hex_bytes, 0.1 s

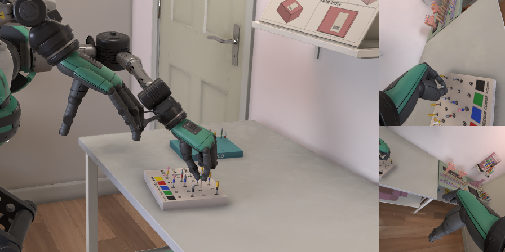R -134 320 996, 0 100 0, 100 0 7, 96, tips 15 -12 123, 21 106 124, 4 106 125, -13 107 122, -28 104 102. L 50 553 1396, 17 98 14, -87 8 48, 0, tips 15 -38 124, 16 -56 125, 7 -43 73, -10 -41 65, -21 -39 58. Camera 614, 1 30 96, 100 -4 0

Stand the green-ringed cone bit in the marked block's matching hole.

80080080080080080000080080080080080080080080080080080080080080080080B7FE80B800800800FFF800800800800800800800800800800800800800800800
